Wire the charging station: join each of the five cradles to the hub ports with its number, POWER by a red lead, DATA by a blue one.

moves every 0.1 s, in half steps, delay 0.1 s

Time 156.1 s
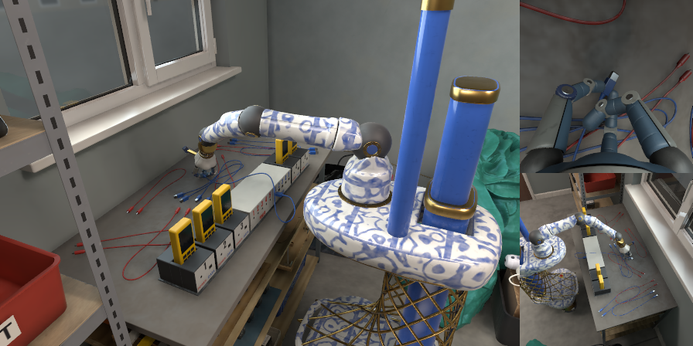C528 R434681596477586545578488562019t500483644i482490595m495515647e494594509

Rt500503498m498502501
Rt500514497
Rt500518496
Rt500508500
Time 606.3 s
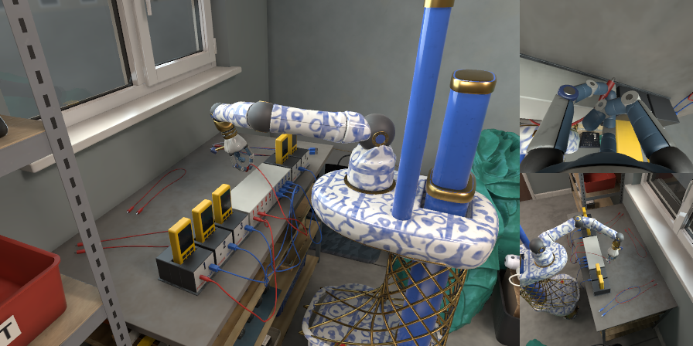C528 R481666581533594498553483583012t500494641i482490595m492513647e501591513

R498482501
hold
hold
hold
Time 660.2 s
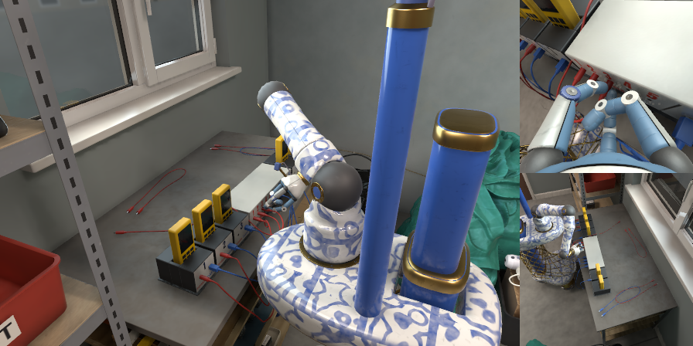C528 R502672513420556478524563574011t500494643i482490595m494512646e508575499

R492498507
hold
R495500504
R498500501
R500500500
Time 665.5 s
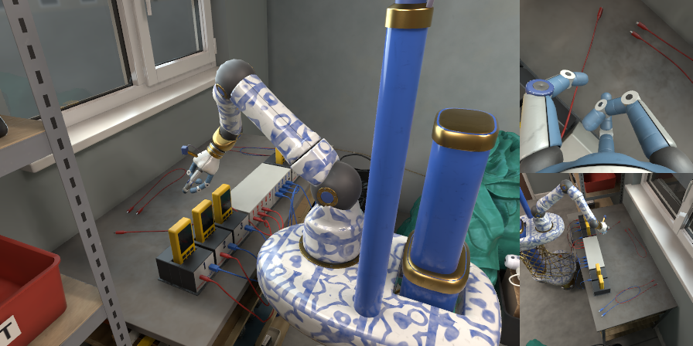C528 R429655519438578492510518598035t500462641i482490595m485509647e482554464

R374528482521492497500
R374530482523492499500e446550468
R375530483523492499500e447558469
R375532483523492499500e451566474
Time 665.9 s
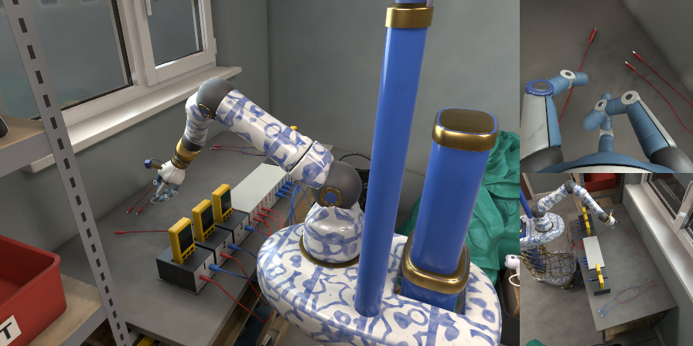C528 R401661515440580500503503600035t500462641i482490595m485509647e471565457

R379532485523492502500e455574478
R397526488520492501500
R420522490517494501500
R439516494513496502500
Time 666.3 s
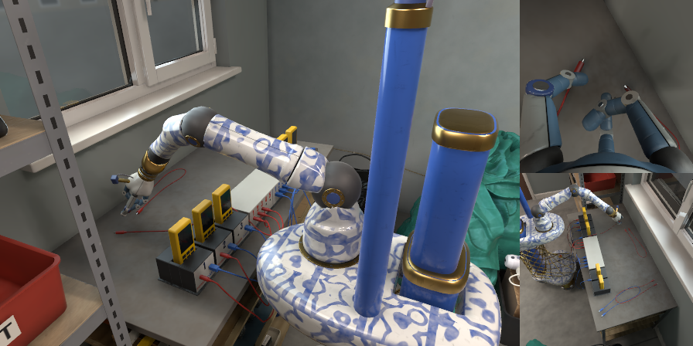C528 R378667512440580507497489599035t500462641i482490595m485509647e463579453

R458512497507498502500
R480506501504498502500
R494502502
hold
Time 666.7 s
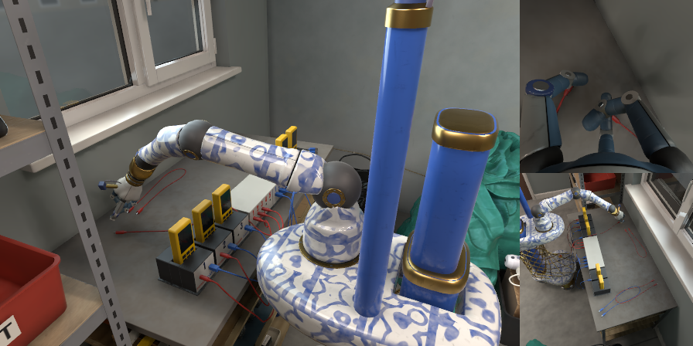C528 R372668512439579509496485599035t500462641i482490595m485509647e462585453

hold
hold
hold
R501500502
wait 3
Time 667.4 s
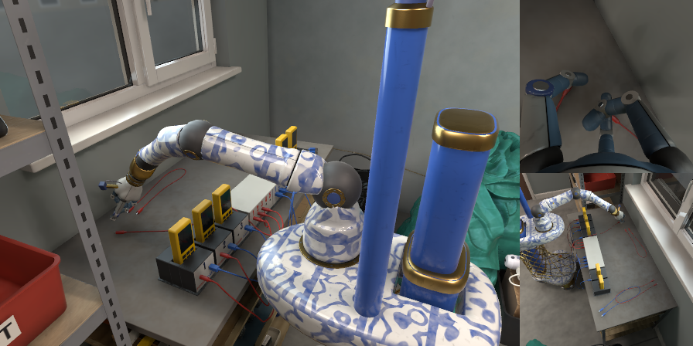C528 R372668512439579509496485599035t500462641i482490595m485509647e462585453

B496500500
B483500500
B469501500
R506494498 B463501500
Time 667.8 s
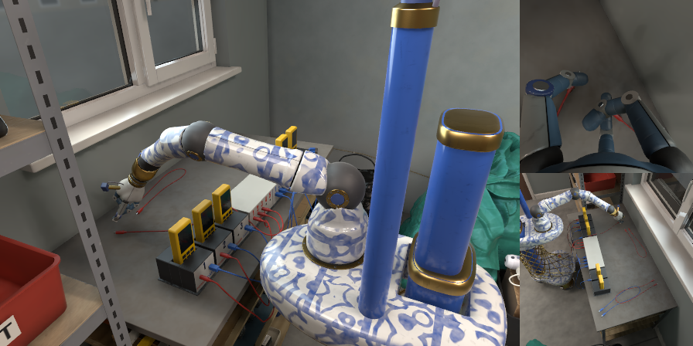C528 R378669509439579509496485599035t500462641i482490595m485509647e468585450

B468500500
B482500500
hold
hold
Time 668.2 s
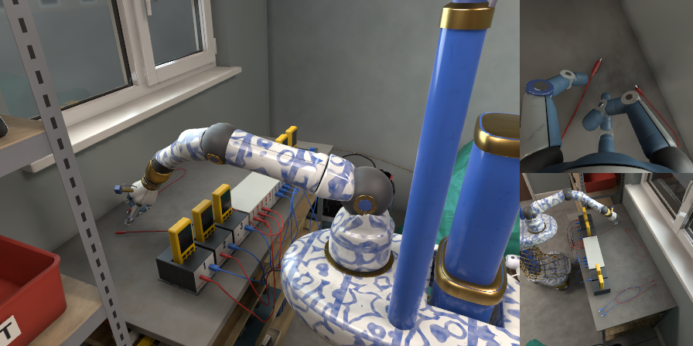C528 R387668504439579510496485599035t500462641i482490595m485509647e476584445

hold
hold
hold
hold
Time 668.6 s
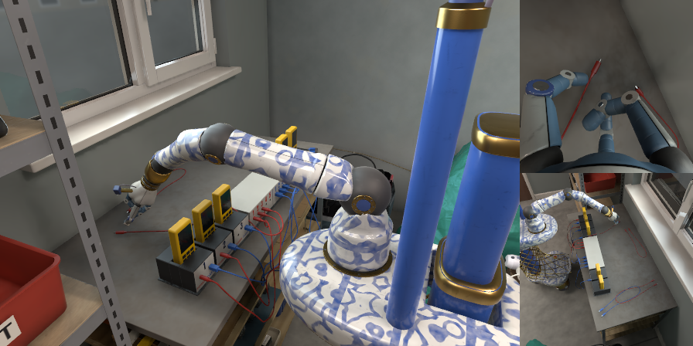C528 R386668504439579509496485599035t500462641i482490595m485509647e475584445

Rm512494497
hold
hold
hold
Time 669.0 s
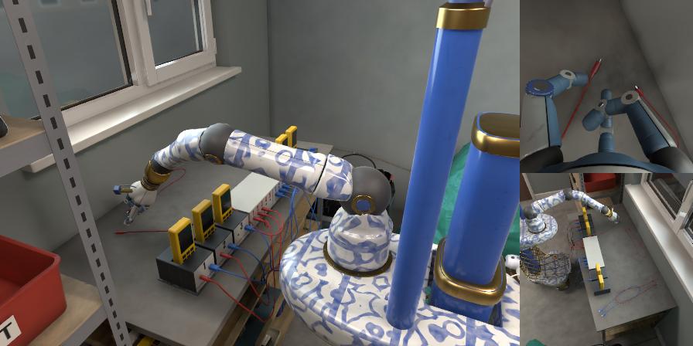C528 R386668504439579509496485599027t500462641i482490595m495503644e475584445

Rm501499500
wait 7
R499500498
hold
hold
hold
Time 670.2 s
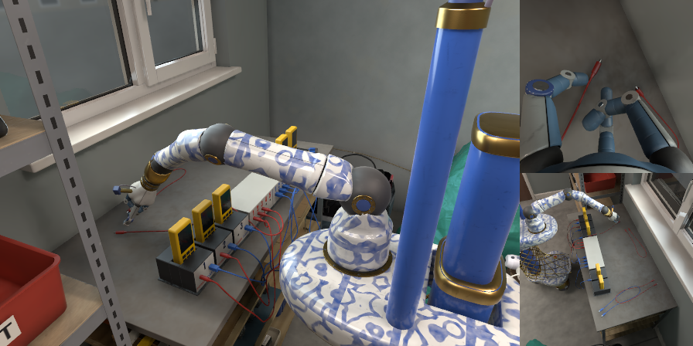C528 R386668504439579509496485599026t500462641i482490595m496503644e475585445

R486512499500502500500
R469526498500504500500
R461534497500504500500
R465538496500504500500
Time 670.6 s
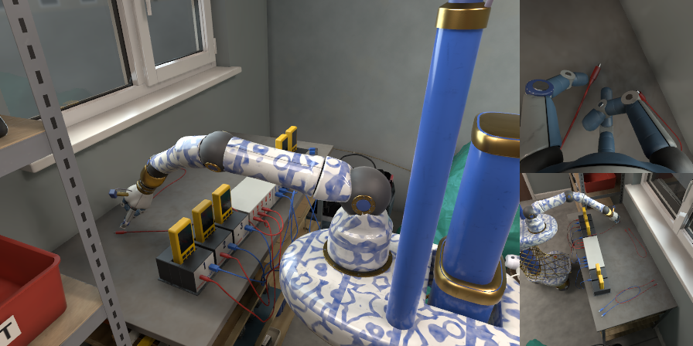C528 R381673504440579511498485599026t500462641i482490595m496503644e474593446

R476536497
R486530499
R496522501
R500518500
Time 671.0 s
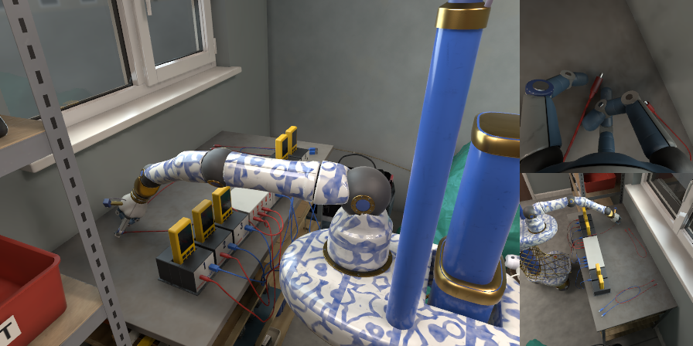C528 R377680503440579511499485599026t500462641i482490595m496502644e474602448

R500512500
R500508500
R500504500
Rt500502498
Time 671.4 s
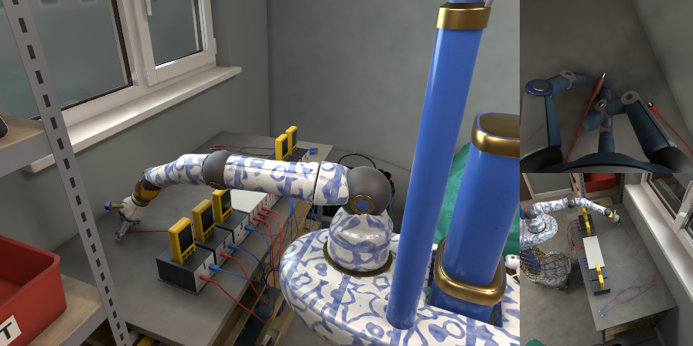C528 R377682503440579511499485599026t500463641i482490595m496502644e474603449

hold
hold
hold
Rt500518499
Rt500512505
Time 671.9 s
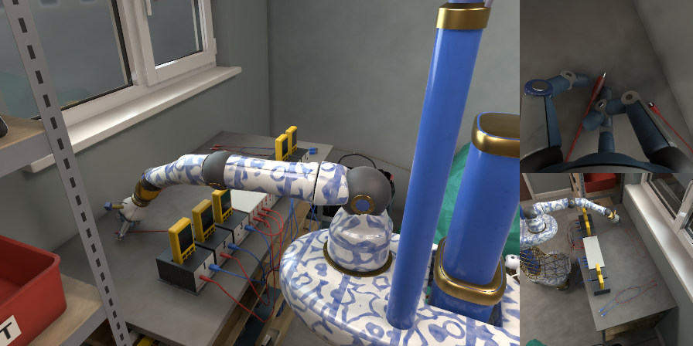C528 R377682503440579511499485599024t500465639i482490595m496502644e474604449

Rt500512505
Rt500515501
Rt500519497
Rt500517495m500497498
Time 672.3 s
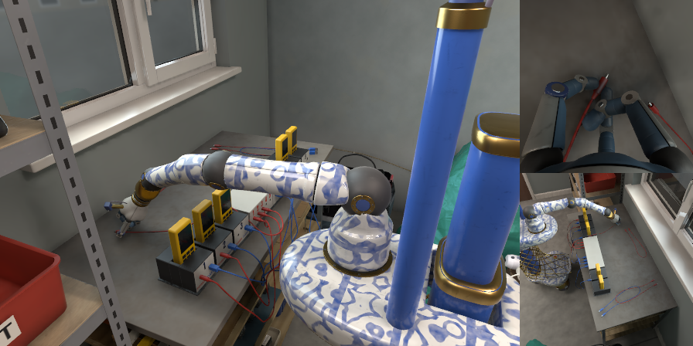C528 R377682503440579511499485599014t500483644i482490595m496505645e474603449

Rm501492497
Rm502484495
Rm505480492
Rm508479490
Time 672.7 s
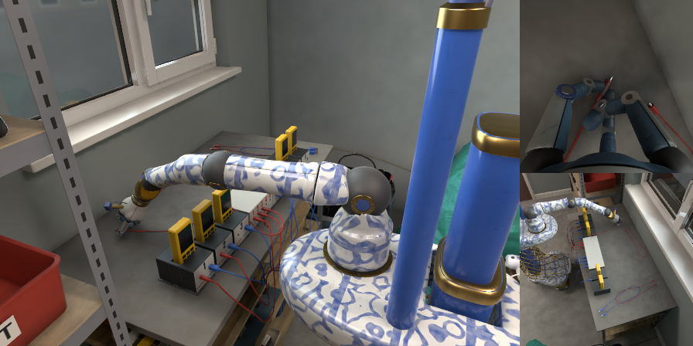C528 R377682503440579511499485599012t500489643i482490595m495509646e474603449

Rm508479490
Rt500524486m509479489
Rm509479489
hold
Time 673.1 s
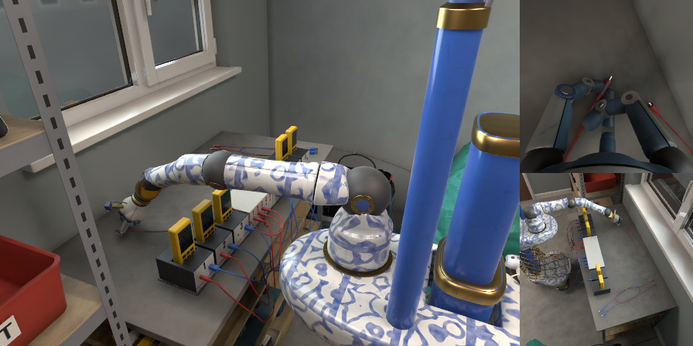C528 R377682503440579511499485599011t500490643i482490595m495509646e474603449

Rt500519489m510478488
Rt500514491m510478488
Rt500510493
hold
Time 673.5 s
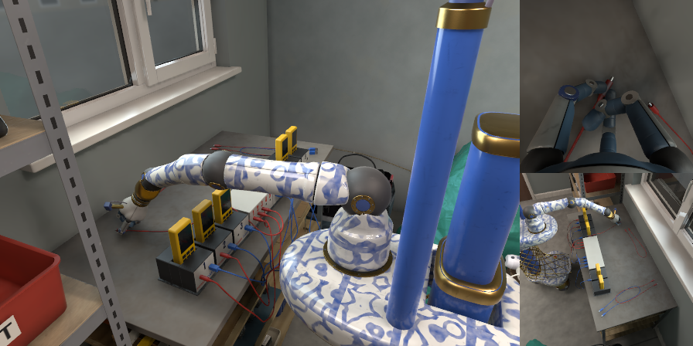C528 R377682503440579511499485599011t500492643i482490595m495510646e474603449

hold
hold
hold
R506482500
R510462499
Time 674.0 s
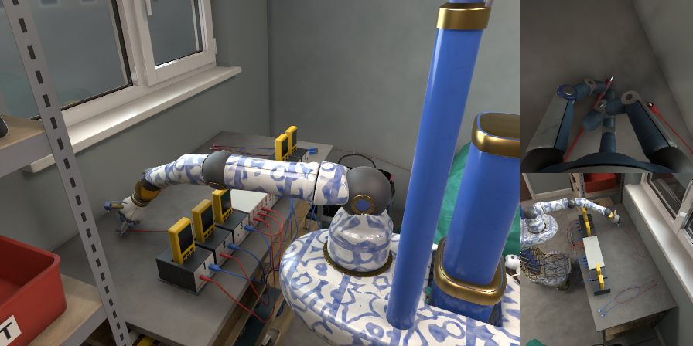C528 R377680504440579511499485599011t500491643i482490595m495509646e474601448

R513446497
R513444497
R511452498
R509464498
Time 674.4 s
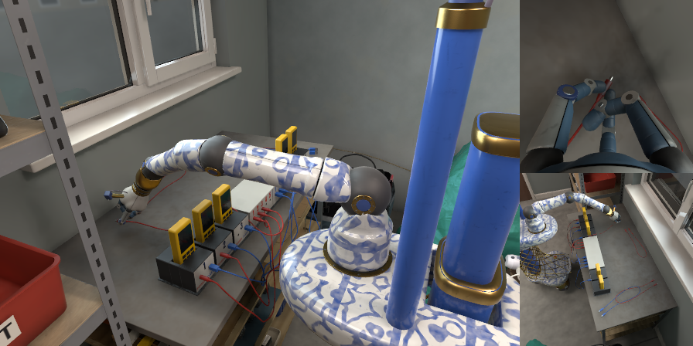C528 R380669503439579511499485599011t500491643i482490595m495509646e474590445

R504480499
hold
hold
hold
R516480507497502500500e502482493
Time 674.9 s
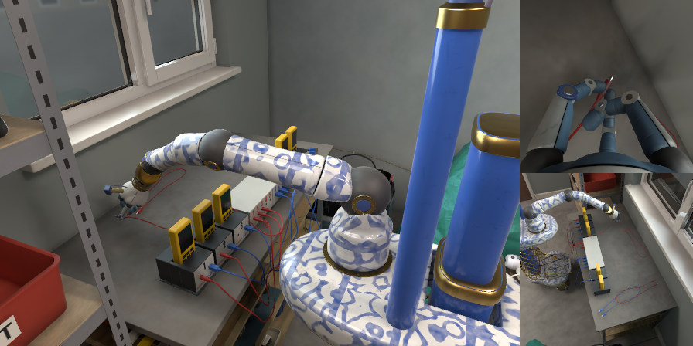C528 R381667503440579511499485599011t500491643i482490595m495509646e474588445

R537456516
R556432523494500500500
R567416529492500499500
R577406531492500499500
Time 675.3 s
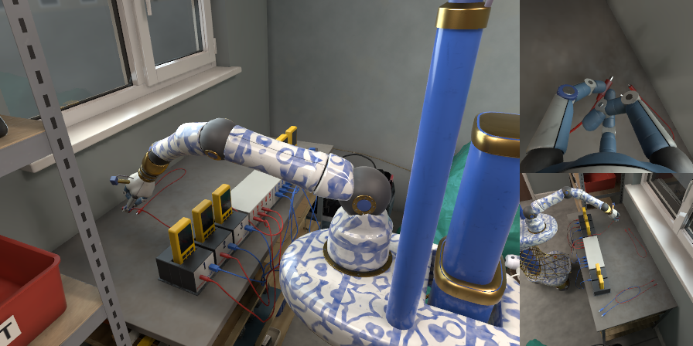C528 R390656506440579509500488599011t500491643i482490595m495509646e479574445

R581400530492498499500
R583398529490498498500e544428505
R583398529492500497500
R582398525493500498500
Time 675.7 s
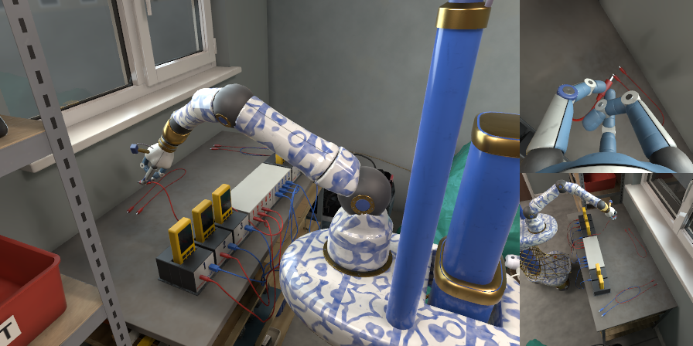C528 R407635513439579504499494600011t500491643i482490595m495509646e488557445

R583398523493498498500
R585398522493498498500
R584398518493498498500
R585396514493498498500e548456498
